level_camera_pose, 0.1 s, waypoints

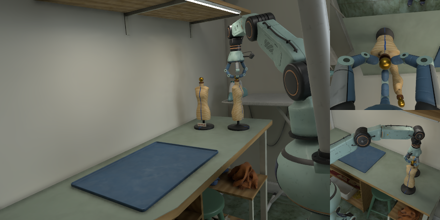R 395 127 1443, 0 100 0, -94 0 -35, 32, tips 0 -24 132, 21 12 132, -21 12 132. Base. Camera 419, -2 19 98, 100 9 0
R599532611500600500406500465032t500500500i500500500m500500500 B500500500

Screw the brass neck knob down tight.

R598532611500600500408500461031t500501500
